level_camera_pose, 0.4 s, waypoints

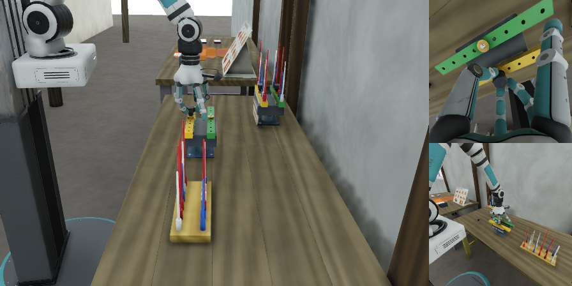R -72 405 1152, 0 100 -1, -99 -1 -16, 24, tips 0 -20 146, 102 -33 139, 11 15 147, -12 16 147, -93 -30 143. Base. Camera 561, 1 42 91, 100 -2 0
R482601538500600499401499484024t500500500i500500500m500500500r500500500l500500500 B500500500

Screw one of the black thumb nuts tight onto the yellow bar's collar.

R482601538500600499400500491009t500505498i501499499m495497498r502496498
